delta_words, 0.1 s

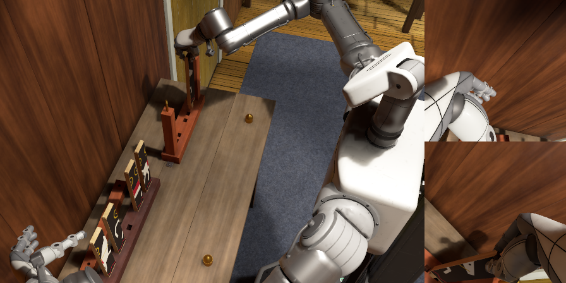R -82 1007 1198, 5 96 28, -97 -2 23, 0, tips 17 42 134, 17 65 136, 7 49 68, -11 47 61. L -326 817 418, 25 40 88, 95 -29 -13, 104, tips 9 10 133, 25 -112 135, 7 -113 135, -11 -113 131. Base. Camera 1305, 0 78 63, 100 0 0

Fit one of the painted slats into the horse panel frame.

R left 1 down 5 tipaway 0 open 1t506540477i509459476m500500500r500499501 L right 0t500500500i500500500m500500500 B500500500
